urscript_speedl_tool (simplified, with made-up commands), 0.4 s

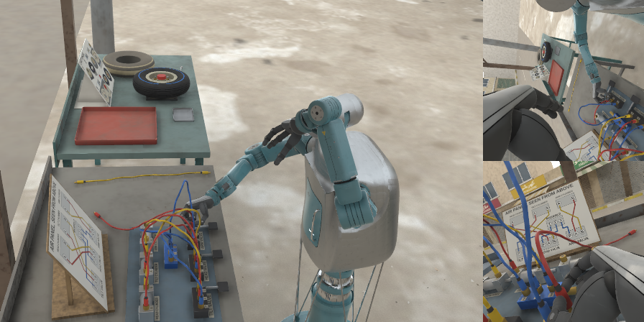R -100 1234 1682, -5 44 -90, -100 -6 3, 2, tips 19 35 106, 19 58 108, 7 45 63. L 140 761 1411, -57 81 -14, 16 -6 -99, 96, tips 15 12 123, 21 -106 124, 4 -106 125. Base. Camera 2153, 3 49 87, 100 -7 0

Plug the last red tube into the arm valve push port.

right: speedl(in_tool([-0.004, 0.000, 0.006, -0.06, 0.08, -0.11]), a=5)
right: rq_move(255)
right: set_thumb([0.000, 0.000, 0.000])
right: set_index([0.000, 0.000, 0.000])
right: set_middle([0.000, 0.000, 0.000])
left: speedl(in_tool([0.000, 0.000, 0.000, 0.00, 0.00, 0.00]), a=5)
left: rq_move(0)
left: set_thumb([0.000, 0.000, 0.000])
left: set_index([0.000, 0.000, 0.000])
left: set_middle([0.000, 0.000, 0.000])
set_base([0.000, 0.000, 0.000])
